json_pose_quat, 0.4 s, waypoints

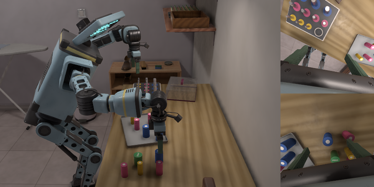R 384 -707 108, 1 1 -100, -23 -97 -1, 110. L 424 -85 240, 0 0 -100, 0 -100 0, 110. Base. Camera 78 -1683 828, 20 88 -42, 97 -24 -3
{"right": {"position": [0.384, -0.707, 0.108], "rotation": [0.006, -0.993, 0.116, -0.006], "gripper": 0.110}, "left": {"position": [0.424, -0.085, 0.240], "rotation": [0.000, 1.000, 0.000, 0.000], "gripper": 0.110}, "base": [0.000, 0.000, 0.000]}

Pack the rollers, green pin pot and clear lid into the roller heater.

{"right": {"position": [0.383, -0.709, 0.106], "rotation": [0.005, -0.993, 0.116, -0.004]}}
